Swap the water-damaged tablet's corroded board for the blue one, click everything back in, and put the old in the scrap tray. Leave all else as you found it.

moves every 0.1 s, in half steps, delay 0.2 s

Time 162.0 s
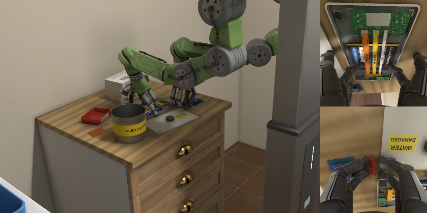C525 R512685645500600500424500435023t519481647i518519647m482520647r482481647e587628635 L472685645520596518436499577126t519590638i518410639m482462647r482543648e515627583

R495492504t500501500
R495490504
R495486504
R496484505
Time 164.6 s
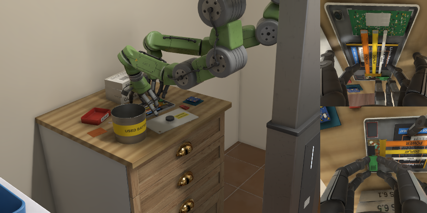C525 R485683667502600502423503436012t519486647i518514647m482515646r482486646e557619646 L472685645520596518436499577126t519590638i518410639m482461647r482542648e515627583

R497512502
R497514502
R497518502
R497520502500502500500
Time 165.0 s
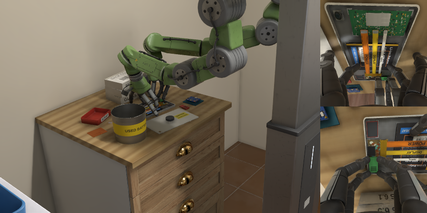C525 R485684667502600502423503436013t519486646i518514647m482515646r482486646e557619646 L472685645520596518436499577126t519590638i518410639m482461647r482543648e515627583

R497524502
R497528502
R497530502t499499501
R497532502i500498499m500498499r500502499
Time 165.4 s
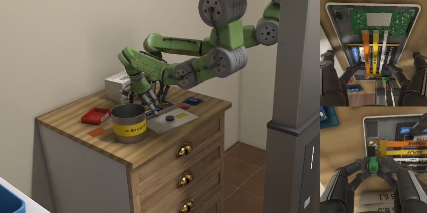C525 R485684667502600503423503437012t519486646i518514646m482515646r482486646e556619646 L472685645520596518436499577126t519590638i518410639m482463647r482544648e515627583

Rt500506498i500489496m500489496r500511496
Rt500514495i500479491m500479491r500521491
R497530502498500501500t500521490i500470483m500470483r500530483
Rt500521489i500469481m500469481r500534480
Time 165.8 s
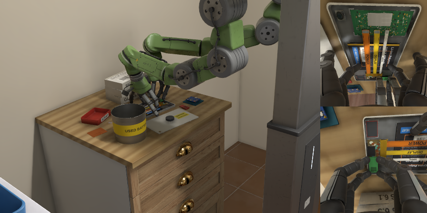C525 R484684667502600503423503437007t519488645i518511645m482511645r482486646e556619646 L472685645520596518436499577126t519590638i518410639m482463647r482545648e515627583

Rt500526485i500462474m500462474r500541473
Rt500536473i500451456m500451456r500552454
Rt500537472i500450454m500450454r500553452
Ri500450453m500450453r500553451
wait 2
R498522504
